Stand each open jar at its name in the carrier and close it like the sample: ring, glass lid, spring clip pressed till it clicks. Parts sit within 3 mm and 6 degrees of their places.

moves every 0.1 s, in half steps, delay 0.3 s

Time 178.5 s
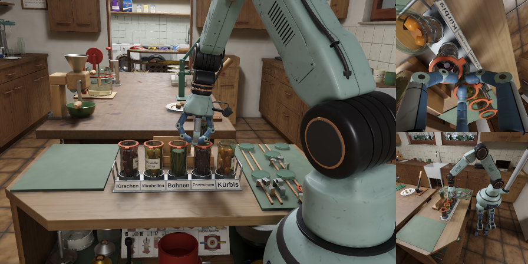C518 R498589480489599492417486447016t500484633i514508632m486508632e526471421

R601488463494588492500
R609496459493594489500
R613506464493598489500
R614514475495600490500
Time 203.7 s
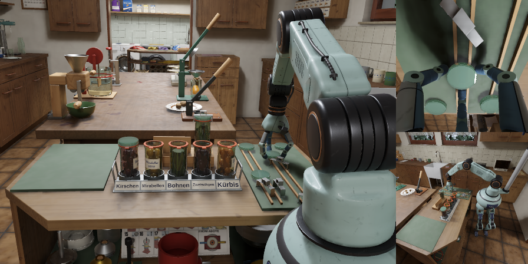C518 R570614532501600500409500542056t500463646i531518647m469518647e560506458

hold
hold
R495484496
R487466489
R462446475
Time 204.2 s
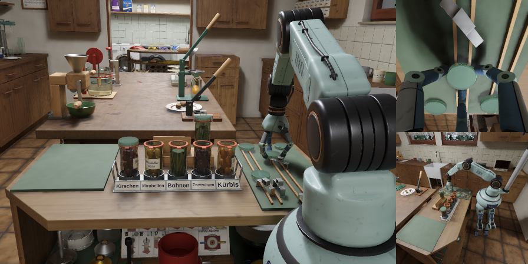C518 R570614532501600500409500542054t500464646i530517646m470517646e560506458

R438434458
R421430446
R414432441
R412434441
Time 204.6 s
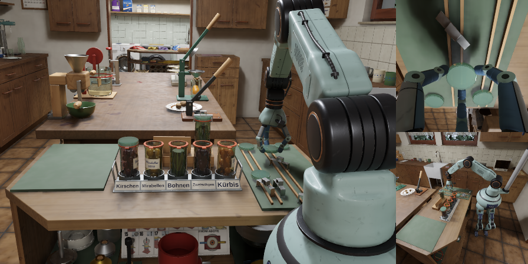C518 R565606528501600501409500542054t500464646i530517646m470517646e558500455

R410434440
R412434441
R410436442
R405444445
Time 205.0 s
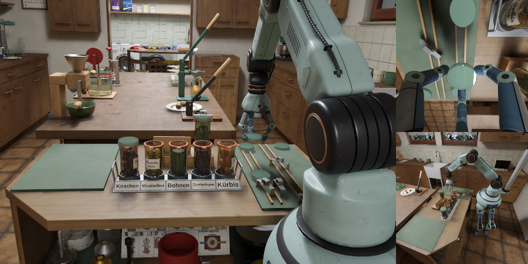C518 R547592516501600501409500542054t500464646i530517646m470517646e547483443

R398452451497500501500
R390464458
R383476467
R378490473
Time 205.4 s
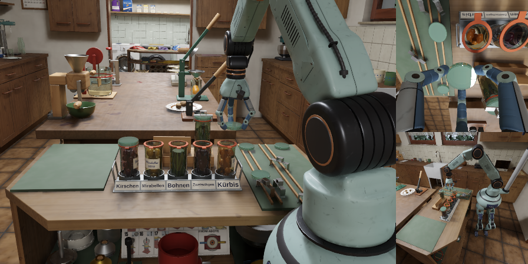C518 R527578503501600501409501542054t500464646i530517646m470517646e538472430

R378496480
R377500482
R377502482
R384506482
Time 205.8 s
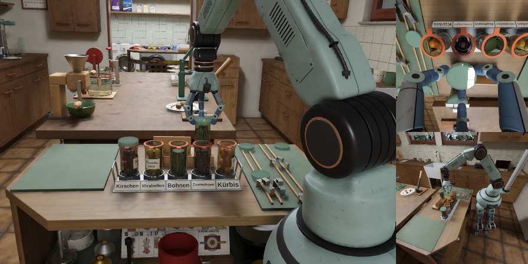C518 R501574497501600500409501542054t500464646i530517646m470517646e528471423

R394514483
R426522488
R460526495
R485516499
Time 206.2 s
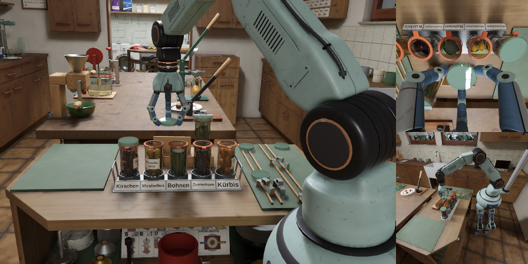C518 R476575493502600500409501542054t500464646i530517646m470517646e517478423

hold
R500500500499500502500
hold
hold
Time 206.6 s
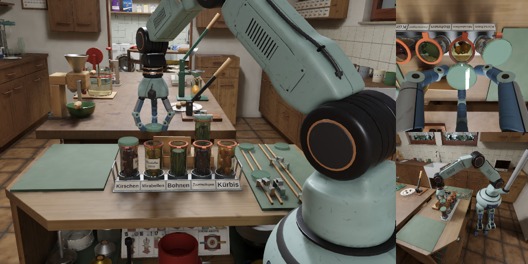C518 R468579492501600500409501542054t500464646i530517646m470517646e511483424

hold
hold
R502506488
R503512473
R503518459
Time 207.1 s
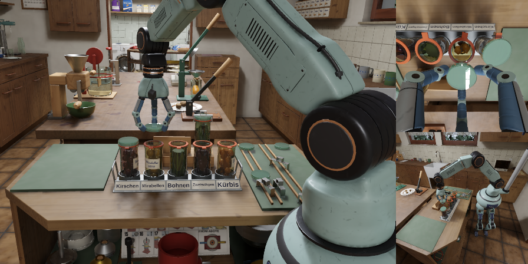C518 R468579492501600500409501542054t500464646i530517646m470517646e511483424

R505524453502500501500
R504526463
R502524482
R502520494
